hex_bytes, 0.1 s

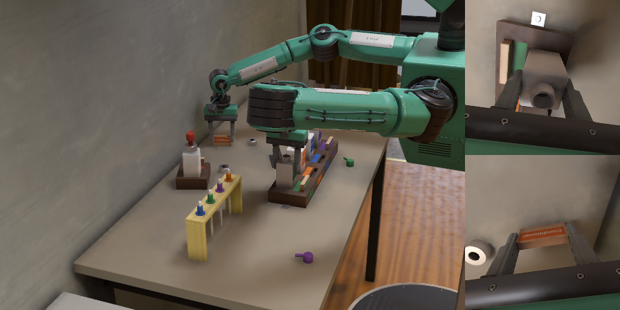R -60 837 1924, 0 100 0, -99 0 11, 61. L 134 768 1553, -1 100 0, -93 -1 36, 49. Base. Camera 867, -1 43 91, 100 3 0

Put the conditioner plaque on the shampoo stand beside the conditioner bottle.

8008008008008008008727FE7FF850800800800A61800800800
